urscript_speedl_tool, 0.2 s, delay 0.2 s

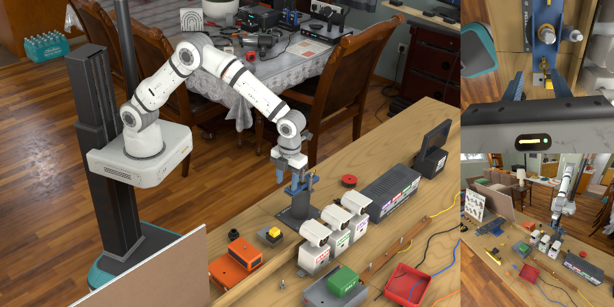R 171 952 1190, 0 100 1, 75 1 -66, 46. Base. Camera 1127, -1 57 82, 100 1 0

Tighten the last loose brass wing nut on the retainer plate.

speedl(in_tool([0.109, -0.069, 0.003, 0.01, -0.02, 0.11]), a=5)
rq_move(148)
set_base([0.000, 0.000, 0.00])
